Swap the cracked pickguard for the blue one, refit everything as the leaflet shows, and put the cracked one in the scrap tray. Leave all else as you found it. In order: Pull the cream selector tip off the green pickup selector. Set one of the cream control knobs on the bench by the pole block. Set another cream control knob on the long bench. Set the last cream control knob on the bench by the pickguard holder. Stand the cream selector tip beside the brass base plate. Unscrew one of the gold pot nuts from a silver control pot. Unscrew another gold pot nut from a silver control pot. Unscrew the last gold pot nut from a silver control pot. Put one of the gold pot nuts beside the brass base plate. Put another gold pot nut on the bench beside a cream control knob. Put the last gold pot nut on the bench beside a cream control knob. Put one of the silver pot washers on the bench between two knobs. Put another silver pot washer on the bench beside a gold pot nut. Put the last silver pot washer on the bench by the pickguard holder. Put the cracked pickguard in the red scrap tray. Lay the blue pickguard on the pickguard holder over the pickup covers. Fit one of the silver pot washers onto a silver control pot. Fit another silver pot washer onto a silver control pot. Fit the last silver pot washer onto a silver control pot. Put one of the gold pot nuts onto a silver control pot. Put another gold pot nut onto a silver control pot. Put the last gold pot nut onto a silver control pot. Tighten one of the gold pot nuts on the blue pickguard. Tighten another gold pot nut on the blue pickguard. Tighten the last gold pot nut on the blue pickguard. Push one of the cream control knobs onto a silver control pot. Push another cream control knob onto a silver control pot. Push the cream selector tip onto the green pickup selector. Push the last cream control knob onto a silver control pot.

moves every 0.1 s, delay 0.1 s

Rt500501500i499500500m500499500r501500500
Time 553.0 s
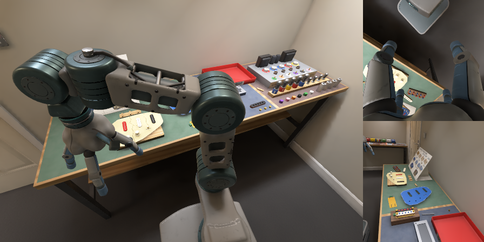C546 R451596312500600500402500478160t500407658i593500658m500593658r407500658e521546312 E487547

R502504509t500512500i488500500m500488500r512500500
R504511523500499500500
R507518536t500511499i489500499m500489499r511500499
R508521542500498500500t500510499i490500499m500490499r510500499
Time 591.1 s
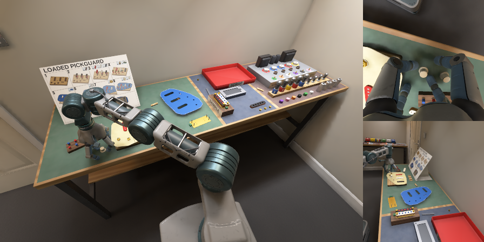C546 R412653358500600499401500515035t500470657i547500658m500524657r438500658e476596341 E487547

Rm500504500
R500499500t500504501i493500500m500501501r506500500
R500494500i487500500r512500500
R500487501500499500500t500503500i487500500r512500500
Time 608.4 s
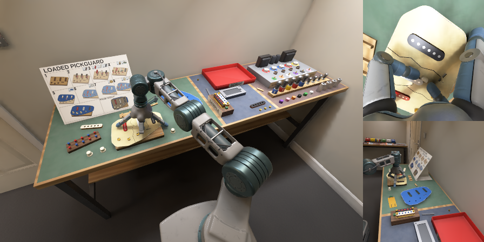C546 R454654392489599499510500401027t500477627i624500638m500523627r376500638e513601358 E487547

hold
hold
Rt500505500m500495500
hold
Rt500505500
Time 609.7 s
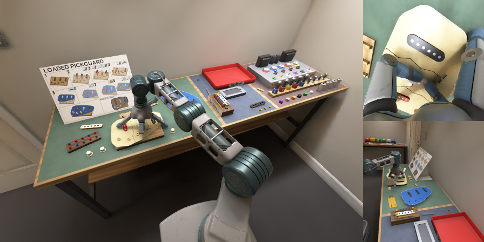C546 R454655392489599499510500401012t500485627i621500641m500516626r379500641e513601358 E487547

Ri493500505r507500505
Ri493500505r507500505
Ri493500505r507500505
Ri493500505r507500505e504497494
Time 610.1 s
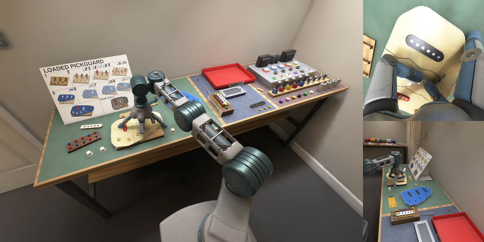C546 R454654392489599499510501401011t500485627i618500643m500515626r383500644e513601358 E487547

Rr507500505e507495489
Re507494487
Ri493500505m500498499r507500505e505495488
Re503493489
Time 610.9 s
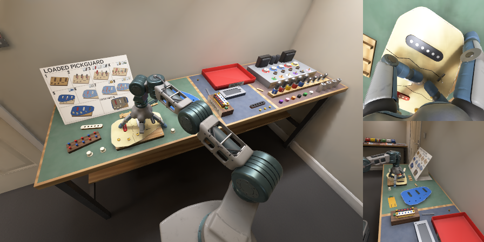C546 R454655392488599499510500401009t500486627i616500645m500514625r386500646e517595351 E487547

Rm500499501e499475490
hold
Rr506500504e498469489
Rr505500503
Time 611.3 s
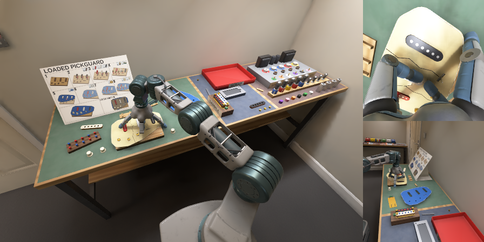C546 R454654392488599499510501400009t500486626i616500645m500514626r386500647e517595351 E487547

Re498467489
Rr506500504e498466489
Rt500501499i493500505r507500505e498466489
R499501500e495438485
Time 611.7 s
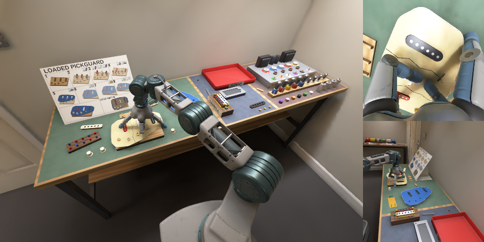C546 R454654392488599499510501400009t500486626i615500645m500514626r386500647e517595351 E487547

R500492500500501499500e481387482
R506486501503503498500t500501500i493500505e487411481
R521484500504508497500i493500505m500498499
R534484499504513498500i493500505r501500500
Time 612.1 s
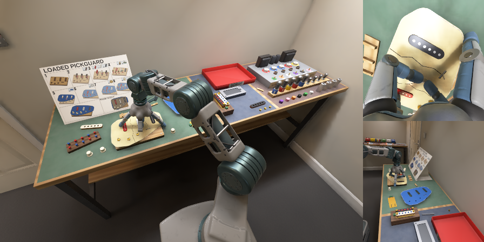C547 R457649392489599500504500400008t500487626i612500648m500514627r393500651e516566345 E487547

R538491502503516499500t500501500i493500505
R535499503502516498500i493500504m500498498r501500500
R534500502502517498500i495500503r503500502
R535500502502519499500i498500501m500497498r505500502
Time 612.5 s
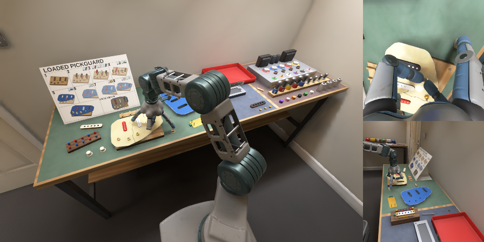C546 R470648393491599505482504402008t500487626i605500652m500514627r394500651e523560341 E487547

R536500502502520499500i498500501r504500502
R535500502503520499500
R535500502503521499500m500497497
R536500502503522500500
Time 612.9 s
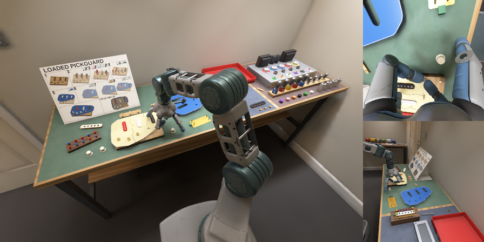C546 R488648394495599512450508414008t500487626i603500653m500514627r398500653e534555335 E487547

R535500502504522501500
R535500502504522501500
R535500502504522501500
R535500502504522501500
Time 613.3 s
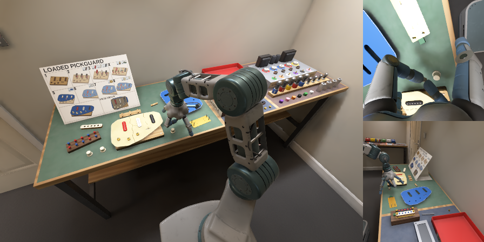C546 R504648395499598519424511436007t500487626i603500653m500514627r398500653e542552329 E487547

R535500502505522502500
R535500502505522503500
R535500502505522503500
R535500502505521503500
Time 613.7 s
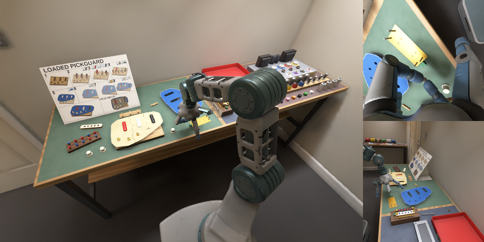C546 R519648396502596526407511466007t500487626i603500653m500514627r398500653e549550324 E487547

R535501503505520503500
R535500503505519503500
R535500502504518503500
R535502502504517504500
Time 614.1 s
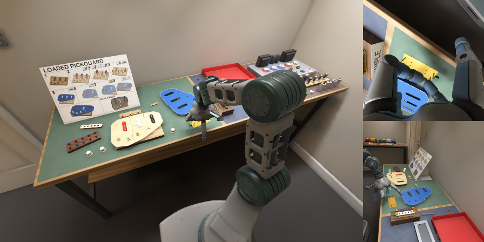C546 R535648397506595532400508495008t500487626i603500653m500514627r398500653e556549320 E487547

R534507502505516504500e515502494
R530512502505515503500
R520521501504514503500t500501501m500496496
R509527501503511503500
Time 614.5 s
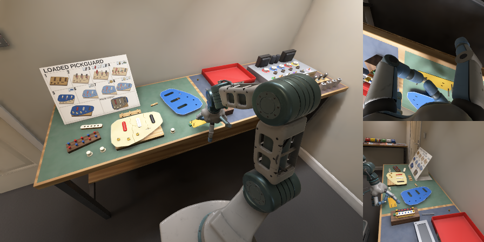C546 R547653398509593537402502519008t500487626i603500653m500514627r398500653e560550320 E487547

R502524500502506502500
R501516499501503501500
R499508500
R500504499
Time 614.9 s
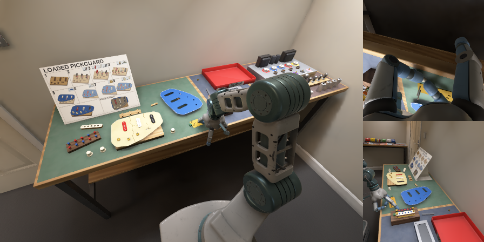C546 R548660398509592538403499526008t500487627i603500653m500513626r398500653e558552324 E487547

hold
hold
R500500500500500500500
hold
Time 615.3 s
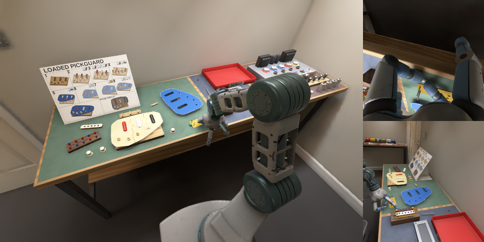C546 R548660398509592538403499526008t500487627i603500653m500513626r398500653e559551323 E487547

hold
hold
R500500500500500500500
hold
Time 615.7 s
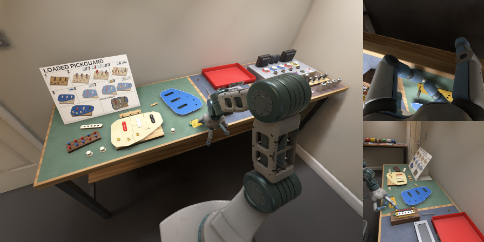C546 R548660398509592539403499526008t500487628i603500653m500514626r398500653e559551323 E487547

hold
hold
Rt500502499m500497498
R500502500t500501499m500499499
R499504500499499499500t500499500m500501500
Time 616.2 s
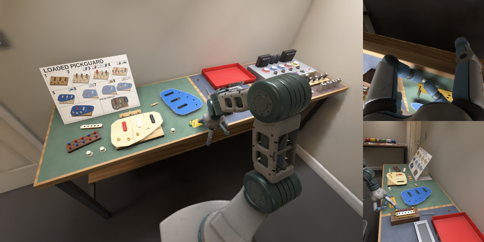C546 R548660398509592539403499526008t500487627i603500653m500514627r398500653e559551323 E487547

Rt500497500m500503500
Rt500495501m500505501
R500502501t500491501i508500495m500509502r492500495
Rt500491501i514500491m500506501r485500491
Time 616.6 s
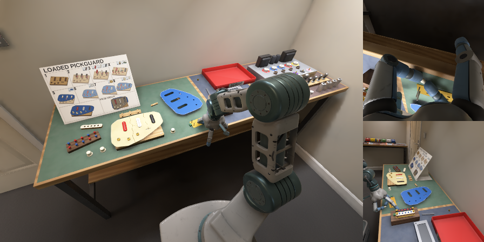C546 R548661398510592538403500525014t500484627i603500653m500517626r398500653e558552323 E487547

Rt500492501i514500490m500505501r483500489
R500501500t500495501i513500491m500503501r486500490
Ri510500492m500503501r492500493
Rt500497501i507500494r494500495
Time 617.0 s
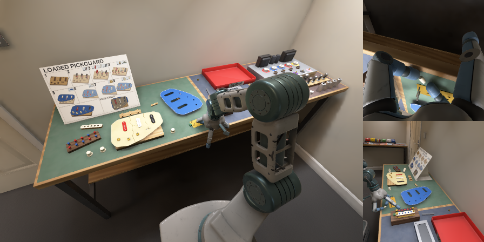C546 R548661398510592538403500525026t500476626i619500643m500522627r380500642e558552324 E487547

Rt500500501i502500498m500499499r497500497
Rt500502499i497500502m500496498r502500502
R500496500i493500506r506500505
R500489500i493500505m500497499r507500506
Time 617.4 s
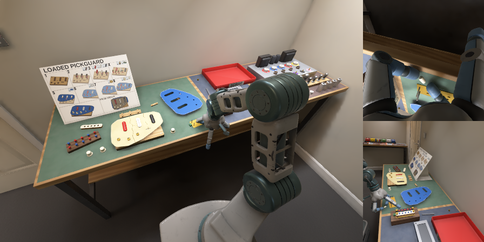C546 R548661398510592538403500525025t500477626i621500641m500520626r378500640e558551323 E487547

R500478500500501502500t500501501i500500501m500502502r502500502
R500469500500504504500t500501502i506500494r494500495
R501459500499508507500
R501450500498513511500
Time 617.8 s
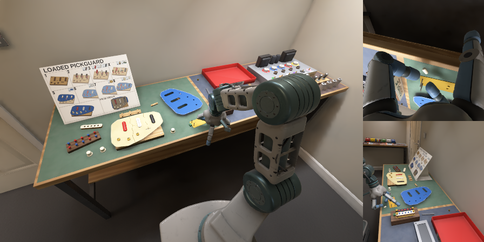C546 R548650398507592537404496529024t500478627i621500641m500521627r379500641e562548316 E487547

R501446501497517514500r498500498
R501445501496519516500
R500445501495521517500
R501444501494522518500
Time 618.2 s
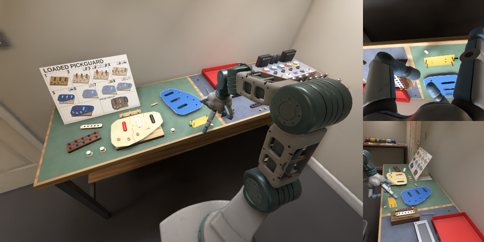C546 R548626398496594533418478553024t500478628i624500638m500521627r376500638e567546308 E487547

R500447500493521517500
R499451500492521516500
R498468499491521516500
R497503497490522516500
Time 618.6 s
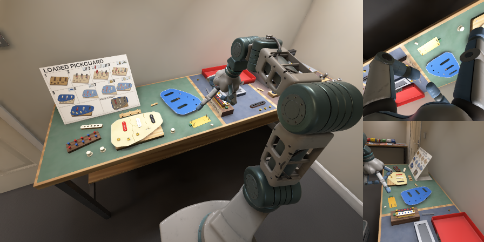C546 R547604397483595527446468578024t500478628i624500638m500521627r376500638e569547311 E487547

R497533497489523517500
R497549498488523517500e512506512
R499554500488522516500
R501556500488521515500
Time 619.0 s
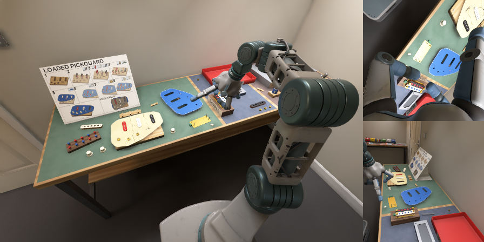C546 R545618396468593520484474595024t500478628i624500638m500522627r376500638e573549316 E487547

R500556500487520514500
R500556500488518512500
R501552500490515510500
R501544500492511507500
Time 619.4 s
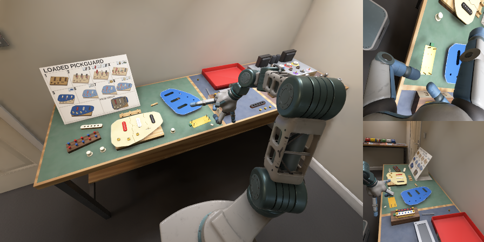C546 R545642396455588514515492598024t500478628i624500638m500522627r376500638e577554327 E487547

R501532500494508505500
R500516500
hold
hold
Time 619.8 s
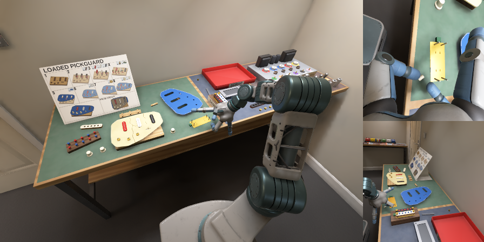C546 R545654396451586512525500597024t500478628i624500638m500522627r376500638e579557332 E487547

hold
hold
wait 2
R501502502500506500500t500501499m500499499
R501503504500511499500t500502498i498500502m500497498r504500504
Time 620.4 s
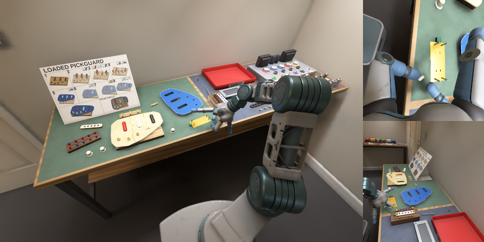C546 R545653396451586513526500597024t500478628i624500638m500522627r376500638e578557331 E487547

R501503504500513499500t500501499i499500500m500499499r500500501
R501504503499513500500t500502499i498500502m500498499r504500503
R501505502500514500500i495500505m500498499r505500504
R500506501500513500500i493500506r507500506
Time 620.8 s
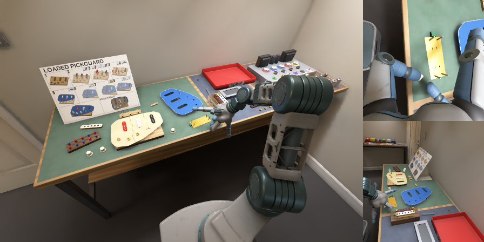C546 R546655398455587522544501590020t500480626i623500640m500520626r379500641e577555329 E487547

R499508499500510500500t500499502i502500498m500501502r496500497
R500510500500507500500
R500509500t500499501
R500507500
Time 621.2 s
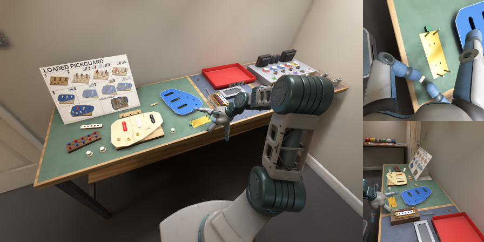C546 R546659398458587528556501583021t500480628i622500640m500520627r378500640e576555329 E487547

R500504500
hold
hold
Rt500505500m500495500
R500501499500500500500
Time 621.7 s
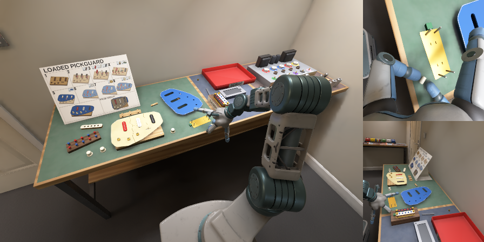C546 R546660398459587528556500583021t500480627i624500638m500520627r376500639e576555329 E487547

hold
Rt500504501m500496501
Rt500504501m500496501
Rt500504501m500496501
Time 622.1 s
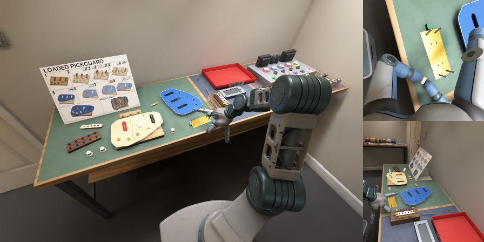C546 R546660398459587528556500583009t500486627i624500638m500514627r376500639e576555329 E487547

Rt500505500m500495500
Rt500500499m500500499
Rt500500499i498500502m500498498r501500501
Rt500500498i493500506m500498497r504500504
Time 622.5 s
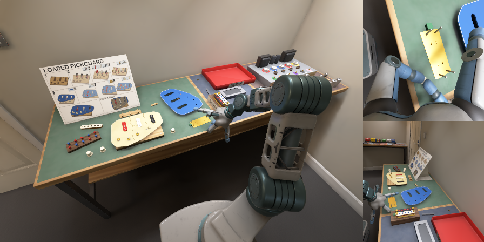C546 R546660398459587528556500583004t500489627i624500638m500512627r376500639e576555329 E487547

Rt500502499m500497498r507500506
Ri493500505r507500506
Rt500501500i493500505m500499500
Ri493500505r503500503
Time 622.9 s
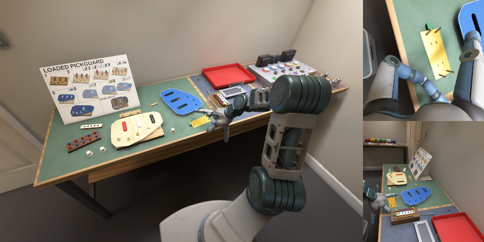C546 R546660398459587528556500583003t500489627i616500645m500511626r383500644e576555329 E487547

Rr501500500
Ri504500497r499500499
Ri504500497
hold
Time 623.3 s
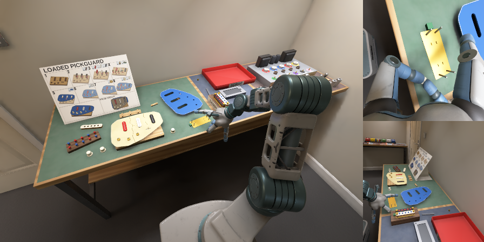C546 R546660398459587528556500583003t500489627i613500647m500511627r384500645e576555329 E487547

Ri504500497r499500499
Ri504500497
Ri504500497r499500499
Rr499500499
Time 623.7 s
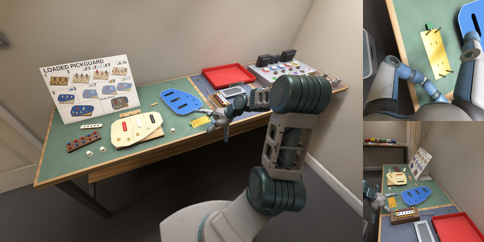C546 R546660398459587528556500583003t500489627i619500643m500511627r383500644e576555329 E487547

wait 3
R500499501
R500496501
R500493500
R500490500501499498500i501500499r499500499
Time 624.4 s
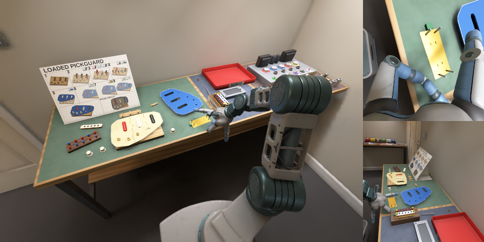C546 R546659398459587528556500583003t500489627i619500642m500511627r382500643e575554328 E487547

R501490500506494490500
R501490500511488482500
R500490500513485478500i502500498r499500499e486491477
R501490500513484478500r498500498
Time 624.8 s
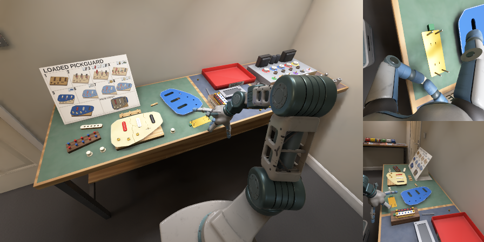C546 R546655399471590533544482588003t500489627i620500641m500511627r381500643e571551321 E487547

R502490500511484479500i502500498
R501490501510484480500
R501491501509484481500
R501491500508483482500
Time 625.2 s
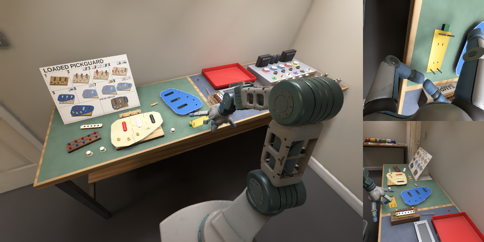C546 R548651399489589543512458590003t500489627i622500639m500511627r380500641e567548314 E487547

R500492501507483484500
R501493501506483486500
R501494501505483488500
R501495500505482489500
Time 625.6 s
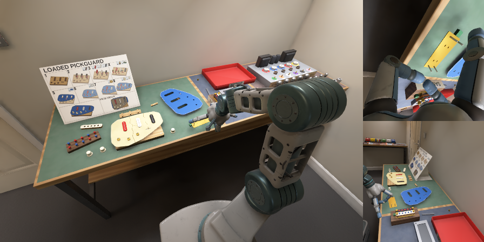C546 R548647400497586551478450584003t500489627i622500639m500511627r379500641e566547311 E487547

R501495501505482491500
R501496501505481493500
R501497501505480494500
R501498501505480496500
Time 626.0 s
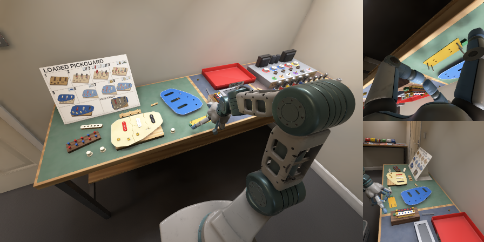C546 R548645400493583556449449569003t500489627i622500639m500511627r379500641e568547309 E487547

R500499501506480497500
R500499502507481497500
R500500501508481497500
R500501501508481496500
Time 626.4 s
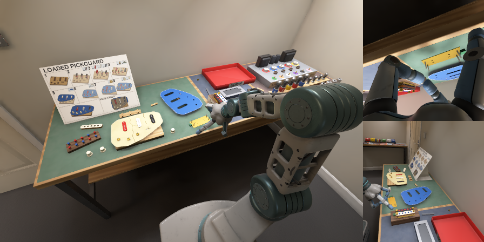C546 R548645401480578559429447546003t500489627i622500639m500511627r379500641e572548308 E487547

R501502500509481496500
R500502500510482495500
R500503500510484493500
R499504499510484492500
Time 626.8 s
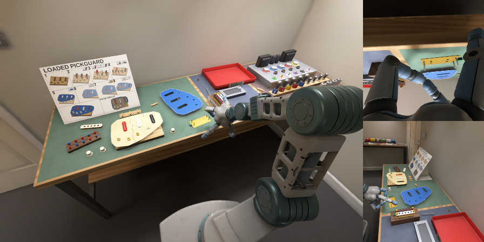C546 R548645401469571563416449517003t500489627i622500639m500511627r379500641e575549309 E487547

R499505499510485492500
R500505499511486492500
R498506498511486491500
R499507498511486491500
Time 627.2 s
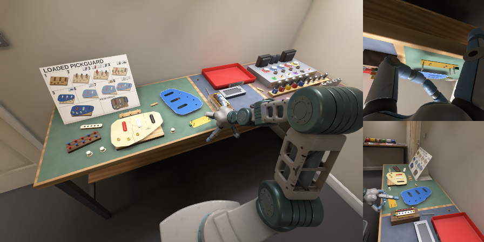C546 R547647401464566566409460490003t500489627i622500639m500511627r379500641e578551312 E487547

R499507498511487491500
R498507498512487490500
R498507498512488489500
R499508498512488489500
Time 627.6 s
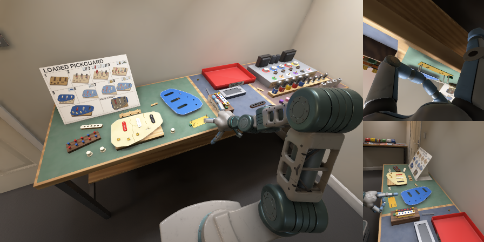C546 R547650400460560569409478466003t500489627i622500639m500511627r379500641e580554315 E487547

R498508497511489490500
R498507497511490490500
R499504498507494493500
hold
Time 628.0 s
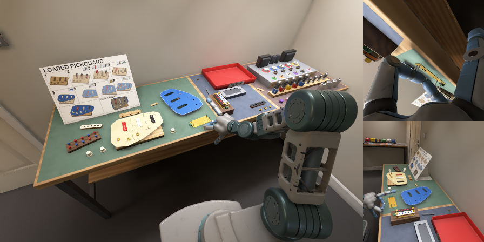C546 R546653399457555572414499450003t500489627i622500639m500511627r379500641e581557317 E487547

hold
hold
hold
R500507501
R500513501
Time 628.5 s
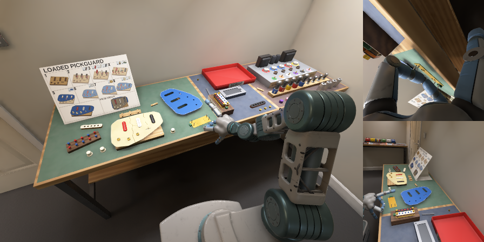C546 R546654399457554572414500449003t500489627i622500639m500511627r379500641e581558318 E487547

R500513500
R500509499
hold
R500501500
